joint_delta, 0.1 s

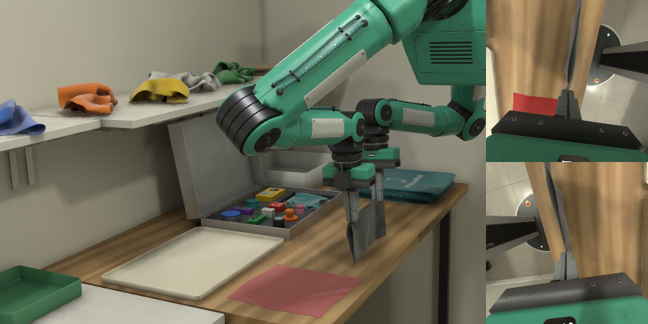R joints 10 28 -61 124 28 -100 -19, 271 -73 122, -7 7 -99, 100 -4 -8, 2. L joints 48 37 -104 126 41 -77 5, 271 99 120, -5 -7 -100, -100 4 5, 2. Torso joints 843. Base. Camera -279 1518 585, 50 -84 -21, -87 -50 -4

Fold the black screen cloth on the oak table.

R504496510473528506487498 L501497505472536518475498 B500500500
